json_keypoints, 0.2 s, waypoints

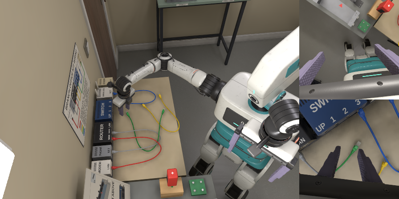R 332 -590 974, 2 -13 -99, -99 -12 0, 44. L 361 90 1378, 0 0 -100, 0 -100 0, 128. Base. Camera 764 76 2075, -42 -44 -79, -69 73 -4
{"right": {"points": [330.3, -574.5, 1092.7, 364.2, -586.7, 973.8, 300.4, -594.2, 973.7]}, "left": {"points": [361.3, 90.6, 1497.6, 361.2, 16.5, 1377.6, 361.3, 164.5, 1377.5]}, "base": [0.0, 0.0, 0.000]}

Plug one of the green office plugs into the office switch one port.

{"right": {"points": [325.0, -574.0, 1075.9, 348.0, -592.4, 956.9, 298.0, -587.6, 957.1]}, "left": {"points": [361.2, 90.2, 1497.5, 361.0, 16.1, 1377.5, 361.2, 164.1, 1377.4]}, "base": [0.1, -0.1, 0.000]}
